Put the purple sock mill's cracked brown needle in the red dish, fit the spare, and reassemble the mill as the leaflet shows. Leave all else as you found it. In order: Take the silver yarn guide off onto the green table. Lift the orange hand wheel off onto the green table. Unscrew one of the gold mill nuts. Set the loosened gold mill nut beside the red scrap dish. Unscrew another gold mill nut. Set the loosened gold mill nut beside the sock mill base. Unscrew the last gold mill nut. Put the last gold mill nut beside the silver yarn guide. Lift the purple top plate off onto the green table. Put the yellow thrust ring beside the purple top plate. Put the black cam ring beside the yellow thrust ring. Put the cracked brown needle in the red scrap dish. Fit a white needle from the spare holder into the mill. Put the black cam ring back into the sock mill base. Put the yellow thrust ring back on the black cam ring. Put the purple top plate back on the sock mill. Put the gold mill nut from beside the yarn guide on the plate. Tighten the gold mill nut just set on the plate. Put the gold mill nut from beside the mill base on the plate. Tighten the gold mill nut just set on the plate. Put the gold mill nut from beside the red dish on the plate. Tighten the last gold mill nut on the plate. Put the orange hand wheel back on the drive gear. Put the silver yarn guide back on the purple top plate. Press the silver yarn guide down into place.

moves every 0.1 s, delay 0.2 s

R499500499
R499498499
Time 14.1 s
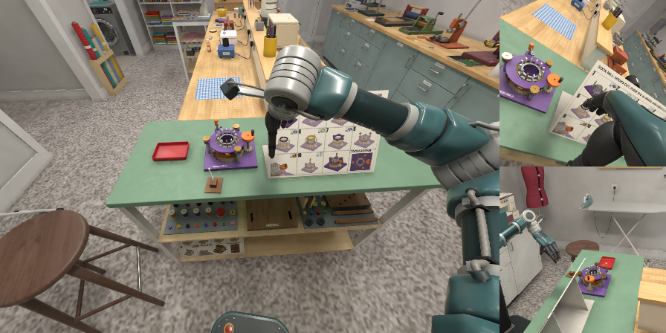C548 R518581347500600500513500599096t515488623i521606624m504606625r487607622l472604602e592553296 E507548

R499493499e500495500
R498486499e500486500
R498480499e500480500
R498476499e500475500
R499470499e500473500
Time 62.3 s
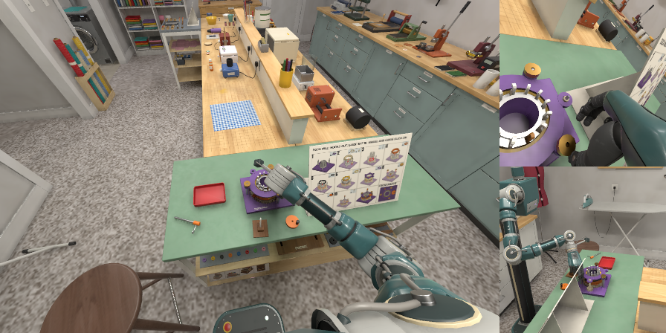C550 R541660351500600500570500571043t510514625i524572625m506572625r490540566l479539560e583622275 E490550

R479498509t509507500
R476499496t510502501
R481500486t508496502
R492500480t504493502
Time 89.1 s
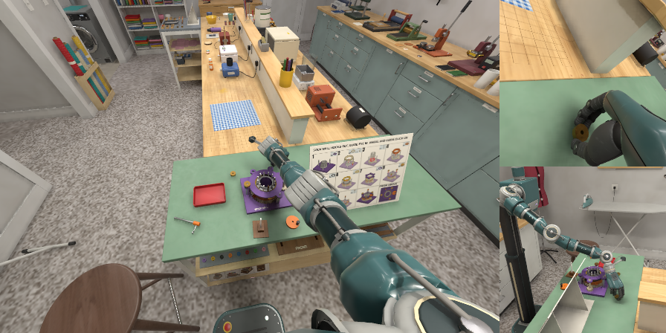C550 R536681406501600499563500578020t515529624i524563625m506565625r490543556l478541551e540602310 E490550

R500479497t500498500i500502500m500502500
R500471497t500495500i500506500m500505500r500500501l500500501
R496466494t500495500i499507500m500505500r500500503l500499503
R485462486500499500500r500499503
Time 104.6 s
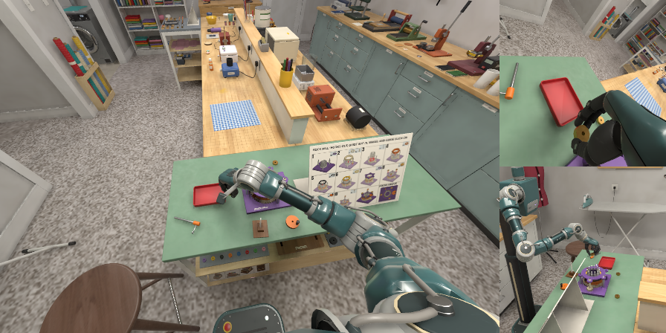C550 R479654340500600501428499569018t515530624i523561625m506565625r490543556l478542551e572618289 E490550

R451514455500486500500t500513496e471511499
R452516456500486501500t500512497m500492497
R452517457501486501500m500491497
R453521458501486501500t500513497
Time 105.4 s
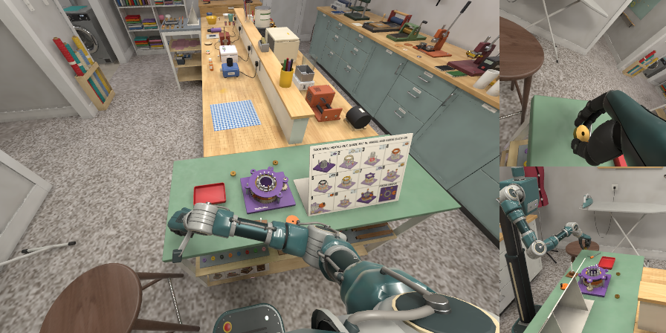C550 R444668309498600503407497538018t514530624i523561625m506565625r490543556l478542551e551627286 E490550

R495524495
R499518498t501511497
Rt500507498i500499500m500494498
R500502499
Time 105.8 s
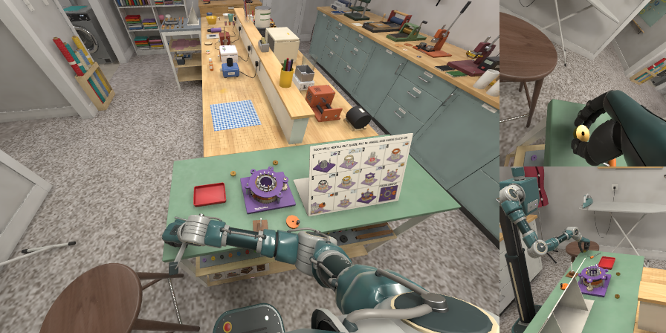C550 R439678305498600502405498533018t514530624i524561625m506565625r490543556l478542551e545629283 E490550

Rt500507498
hold
hold
R500502499
R500503499
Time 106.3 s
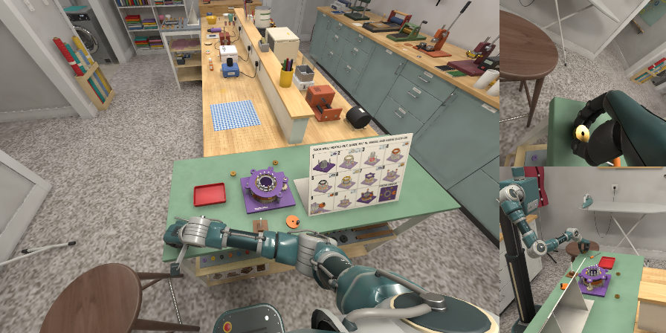C550 R440679305498600502406497533019t515529624i524562625m506565626r490543556l478542551e545629282 E490550

R500505499
R499504500
R499504499
R500500499t501510497i499498499m500493497
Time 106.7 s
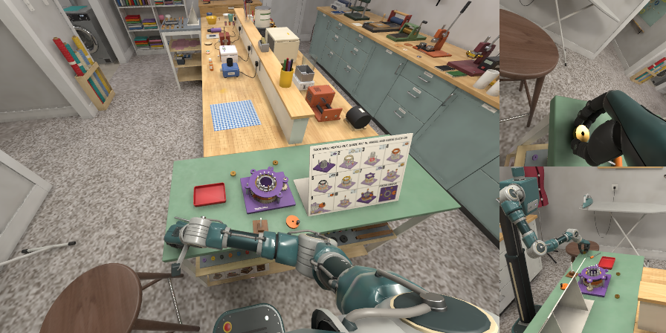C550 R440681305498600502406498533019t515529624i524562625m506565626r490543556l478542551e545629282 E490550

hold
R499500499i499497499
hold
hold
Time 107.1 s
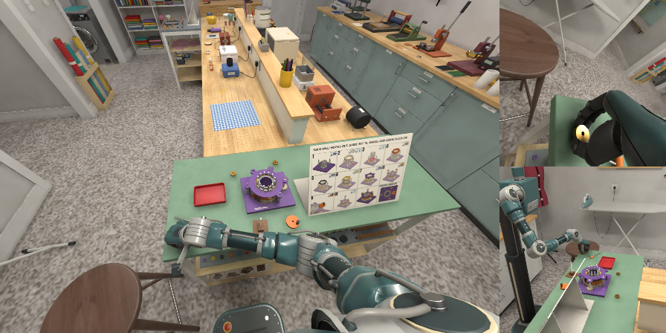C550 R440681305498600502406498533019t515529624i523561625m506565625r490543556l478542551e545629282 E490550

hold
R499499499t500509498i500498500m500494498
Rt500504499i500499500m500497499
R499498499t500499500i500501500m500501500
R499497499t500499500m500501500
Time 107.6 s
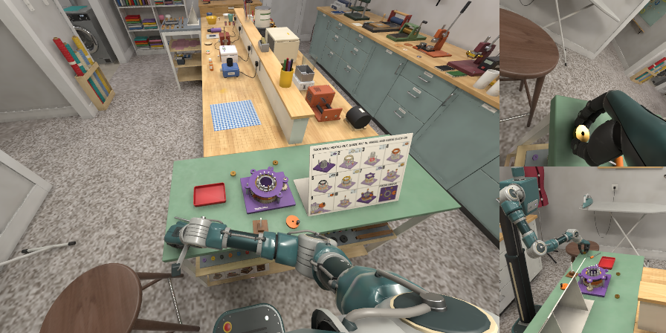C550 R440681305498600502406498533019t515529624i524561625m507565625r490543556l478542551e545630282 E490550

R500489499t500498500i500502500m500502500
R500482499t500498500i500503500m500502500
R500477499t500496500i500505500m500504500
R500478499t500494500i500509500m500506500r500499502l500499501
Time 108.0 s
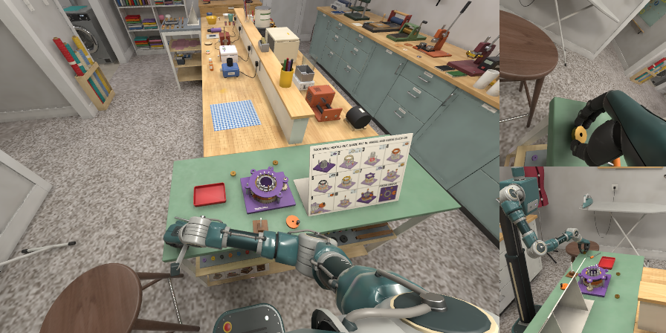C550 R440678305498600502406497533023t515527624i524563625m507567626r490543556l478542551e545629282 E490550

R499485499r500498506l500498505
Rr500498504
Ri500502500r500498506
Rr500499505l501499503
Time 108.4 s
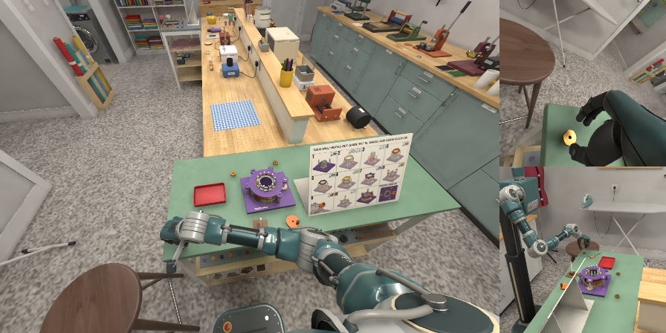C550 R440671305498600502406497533035t515522624i524572625m507573626r490542559l478540554e546628284 E490550

Rl501499503
R501497501498499495500t500505500i500495500m500494499r500500503l501500503
R503492503494497487500t500511500i500489500m500489499
R509488508491494475500t500505501i500494501m500495500
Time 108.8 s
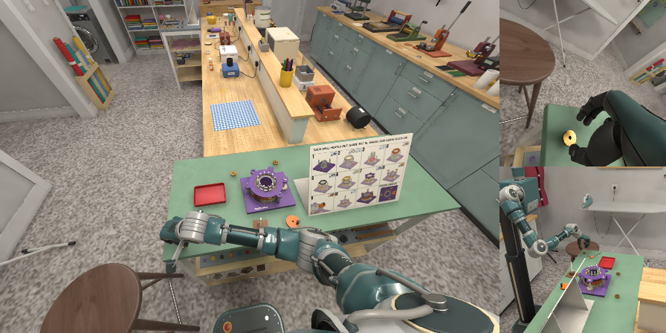C550 R440671305498600502406498533037t515521624i524573625m507573626r490540565l479539558e545628284 E490550

R519489512489492463500t501513497i499495498m499494498r500500499
R529491515490489456500t500499500i500498500m500499500r499500500
R535494515493486453500t500502500i500498500m500499500r499500500e453455534
R541498515498483453500t502518494i499489497m500491497r500500498l500500499e457448533
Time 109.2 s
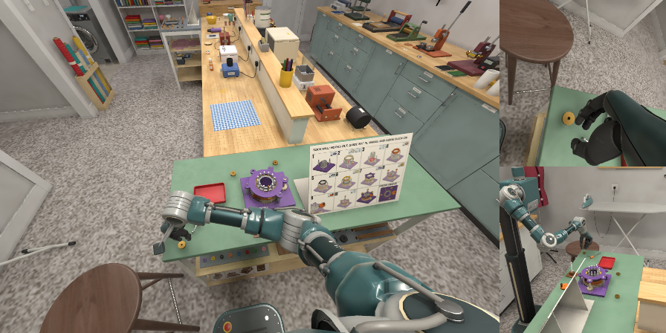C550 R447667308536593491410537523016t515532623i523564625m506564624r490540566l479539559e535620294 E490550

R545500518504480454500t500499501i500499500m500499501r501500500l500500501e461455522
R549503520508476457500t500502500i500498500m500499500l500500501e471473508
R552504519510472461500t501513495i499493498m499493498r500501499l500500499e485493499
R556505520511467465500t500496501i501502501m500501501r500500501l501500500e506510496
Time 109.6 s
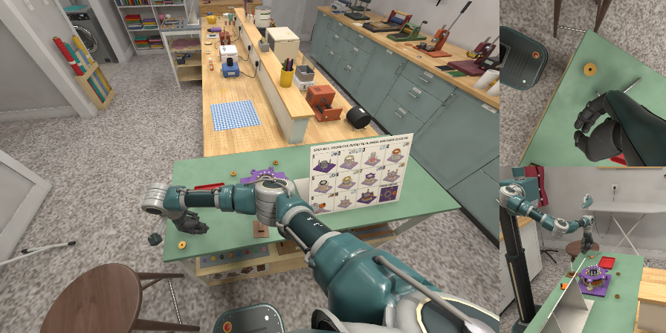C550 R466664316585553506447585505006t516538622i523559624m506560624r490540565l479539559e519603306 E490550

R558505520512463469500e526520496
R559505522511459474500t499488504i501506502l500500501e541512505
R560505524509456479500e553498515
R553503524506461484500e553488518
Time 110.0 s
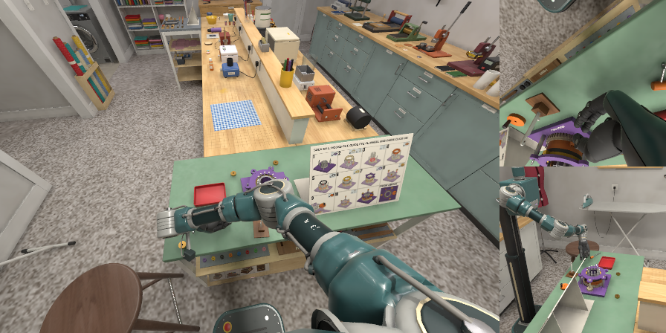C550 R488664326586507551489599505010t515535623i524561625m506561625r490540566l479539559e520604306 E490550

R541501521502472490500
R523499515501484495500
R509499507500493498500
hold
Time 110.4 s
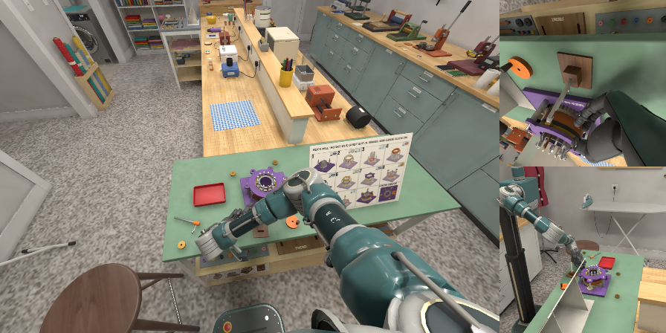C550 R505664337552488585505599510014t515532625i524561625m506561625r490540566l478539560e539601311 E490550

hold
hold
R504499506
R508497513
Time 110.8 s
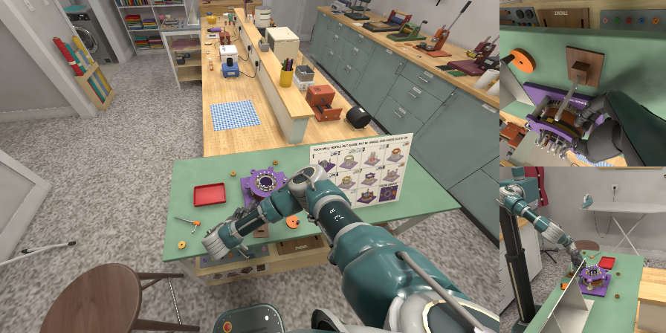C550 R507664339548488587506599511014t515532625i524561625m506561625r490540566l478539560e542599313 E490550

R510496518
R509497517
R508497514
R506498511
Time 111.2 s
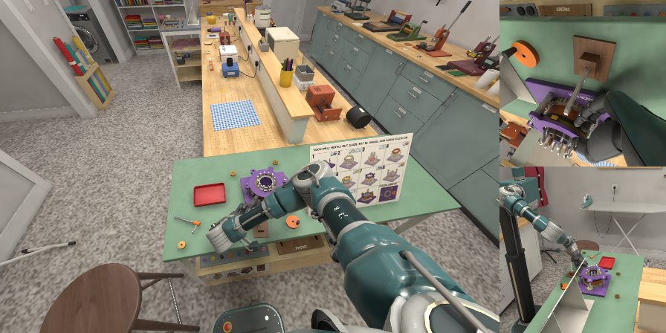C550 R510663344549488587506599510014t515532625i524561625m506561625r490540566l478539560e545597314 E490550

R503499506
hold
hold
Rt500504500i500497500m500497500
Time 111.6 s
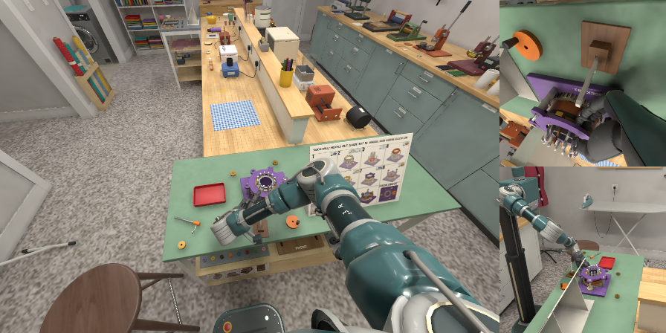C550 R512663348549488586506599510014t515532625i524561625m506561625r490540566l478539560e547595315 E490550

Rt500506500i500495500m500495500
Rt500506500i500494500m500499500
Rt500506500i500500499m500501500
Rt500505500
Rt500503500i500498500m500499500
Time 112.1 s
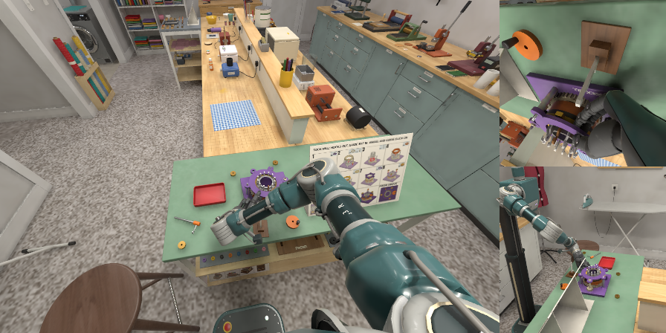C550 R512663348549488586506599510005t515538625i524558626m506559625r490540566l478539560e547595315 E490550

Rt502519491i498487496m499490496r500500498l501500499
Rt505537478i496477491m499481490r500500497l501500497
R500498499t509547464i494471485m498475484
R499493499t509546465m497476485r500500497l501500497
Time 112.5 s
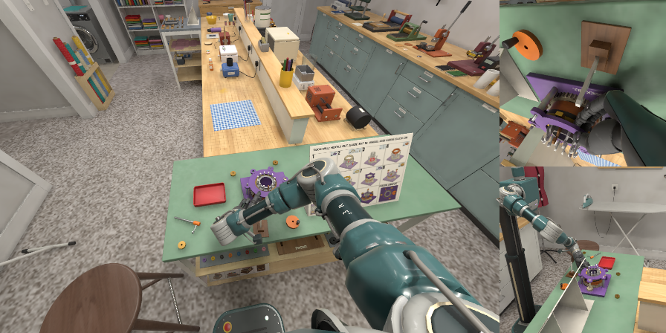C550 R512663348549488586506599510001t515542624i524558626m506558625r490540565l479539559e547595315 E490550

R499486499r500500497l501500497
R499478499t508545466r500500497
R500474499r500500497l500500498
R499472499i495472485r500500497l500500498
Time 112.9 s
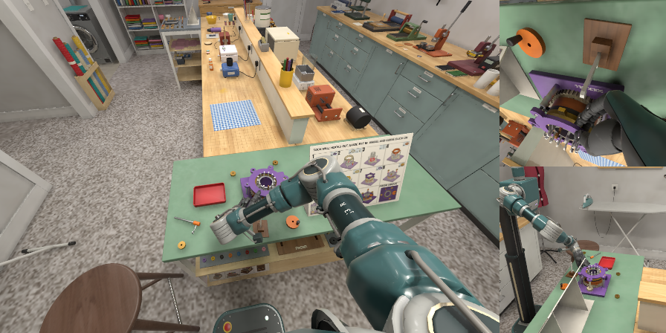C550 R512660348549489587506599510000t515543623i523557625m507558624r491540562l480539555e548594315 E490550

R499473499e503485506
R499482499r499501498l500501498e501488505
hold
hold
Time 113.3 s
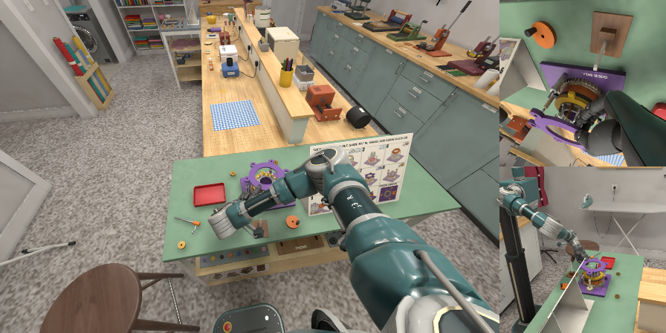C550 R512649348549489587505599510000t515543623i523557625m507558624r491540558l479540553e551587318 E490550

R499499499r500501499l500501499
hold
R498494496501496500500
R497485492502490500500r500501499l500501499
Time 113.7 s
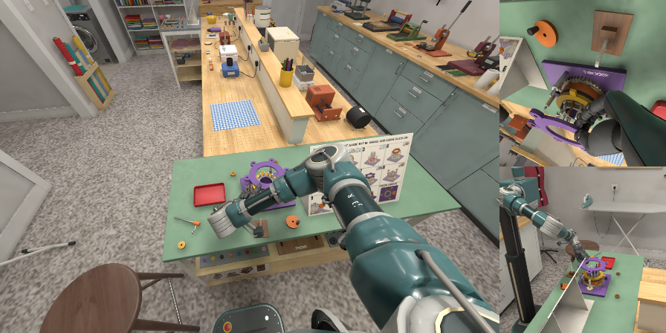C550 R512648348549489587506599510000t515543623i523557625m507558624r490541557l479541552e551587318 E490550

R494481483502481500500
R490485471501473501500
R485495459501467502500r500502499
R481504452501464502500e513505496
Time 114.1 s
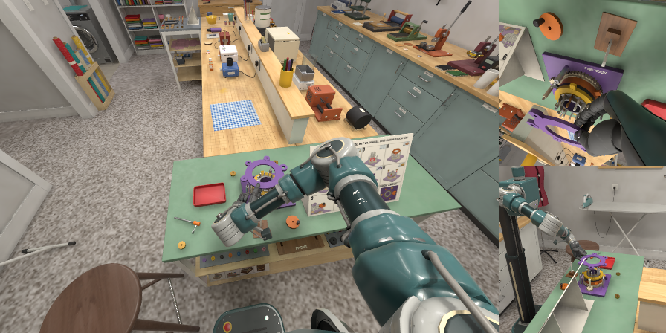C550 R510643344532488594503599512000t515543623i523557625m507558624r490542556l478542551e554583319 E490550

R477513448501464501500e518524488
R475520446501467501500e523539479
R474527446502472502500e522549472
R473531446502479502500e517555464
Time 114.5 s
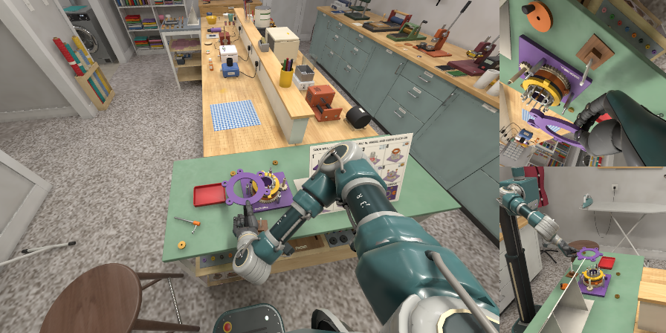C550 R499648323479488597494599511000t515543623i523557625m507558624r490543555l478542550e561589315 E490550

R473536449502486501500e510560456
R474542452e505562447
R479547460e498554449
R485550471
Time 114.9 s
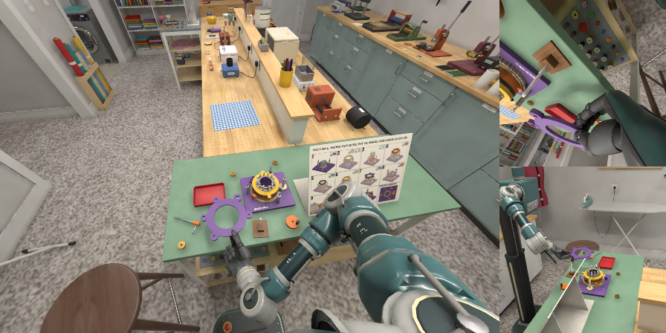C550 R488659305460486591490599510000t515543623i523557625m507558624r490543555l478542550e565606304 E490550

R491545484
R496536493t508545467
R499523498
hold
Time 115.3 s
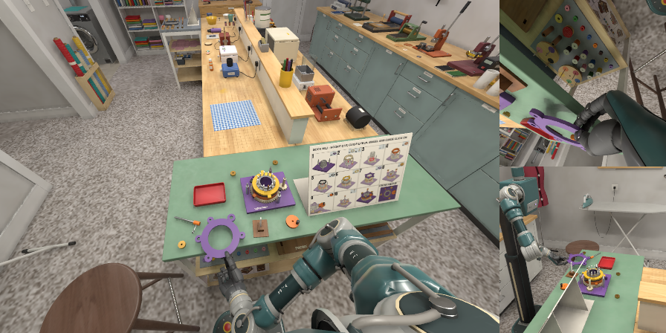C550 R483679295460486590490599511000t515543623i523557625m507558624r490543555l478542550e561624287 E490550

hold
hold
R499500499
hold
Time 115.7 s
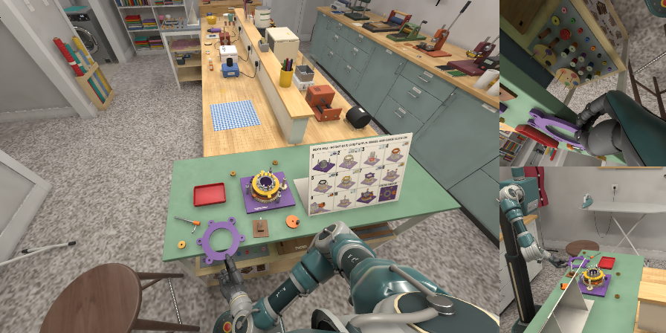C550 R483682295459486590490599510000t515543623i523557625m507558624r490543555l478542550e560625286 E490550

R499502499
R499503499
R499504499
R499504499
R499504499
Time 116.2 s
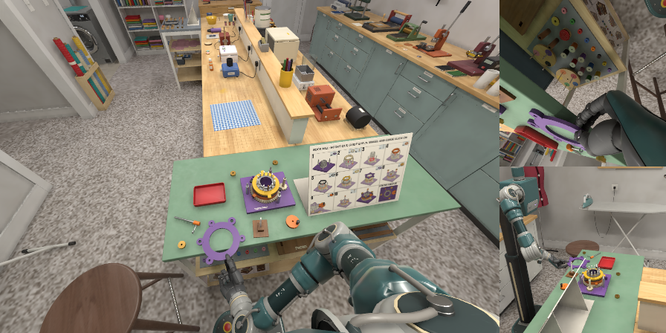C550 R483683295459486590490599510000t515543623i523556625m507558624r490543555l478542550e560625286 E490550

R499505499
R499498499
hold
Rt509544468i494472485m497475485
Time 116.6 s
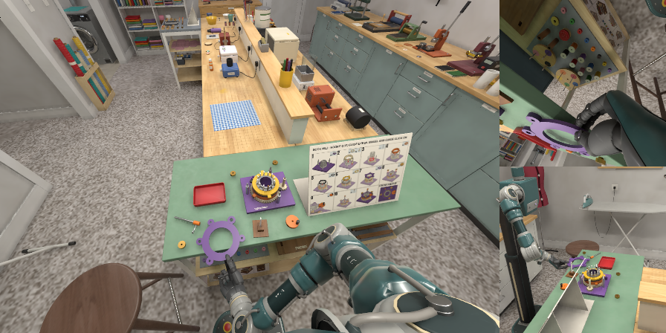C550 R483684295460486590490599511000t514543623i523556625m507558624r490543555l478542550e560626285 E490550

hold
hold
R500500499
R500500499500500500500t504526488i497485494m498487494
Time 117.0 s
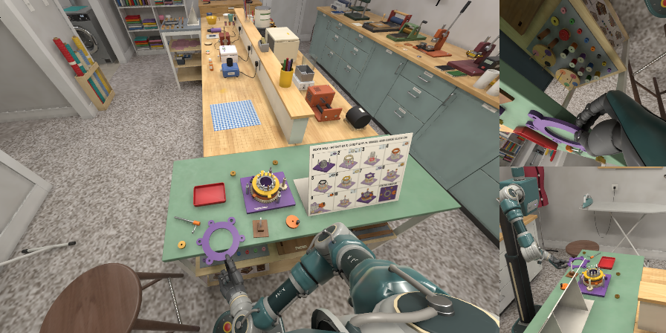C550 R483683295459486590490599510000t515542623i523556625m507557624r490543555l478542550e560625286 E490550

Rt500501500i500501500m500499500
R500499498t500499500m500501500
Rt500499499i500502500m501502500
R502500494t500500499i500502500m500502500
R505501487t500499499i500503500m500503500
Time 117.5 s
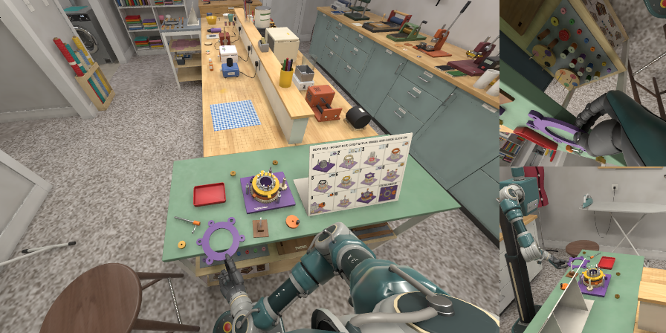C550 R483683295459486590490599510003t515539624i523557626m507558625r490543555l478542550e560625286 E490550

R507497482t500490500i500507500m500508500r500498504l500498503
R506490483t501489500i500505500m500506500r500499503l500499503
R504479489t500492501m500503501r500498507l501498506
R501469495500501501500t500498501m499498501r500499504l501499504
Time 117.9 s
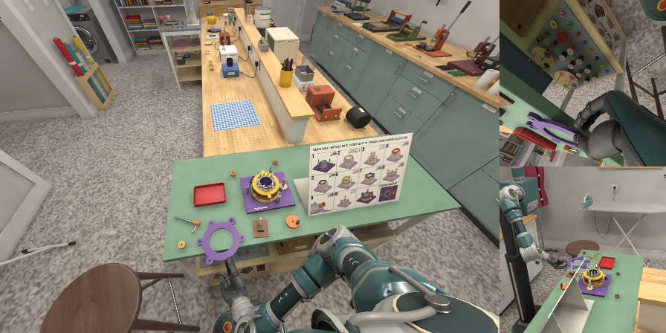C550 R485683291459487590490599510010t515537623i523561626m507562625r490543556l478541551e561626284 E490550

R500467502496507509500m499498500e508494506
R500471508491516520500r500500502l500500502e509497501
R502477514487522530500e512499495
R504479519485526536500r500500502l500500502e517498493
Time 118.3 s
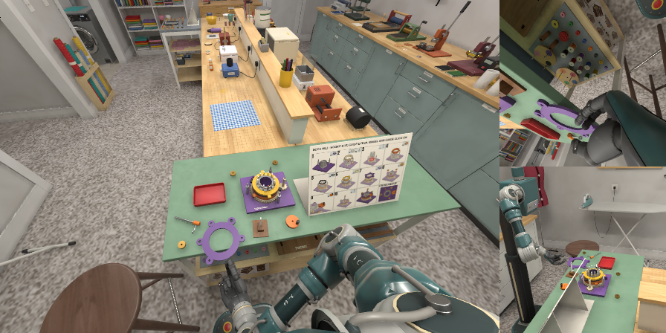C550 R486673289463487592486599508020t515529625i523564626m506564626r490541562l479539556e565624285 E490550

R507480525486527538500r500500502e519496494
R508481530487528539500l500500501e519495495
R509482533488528539500l500500501e518495495
R510482534489529539500r500499501e517495495
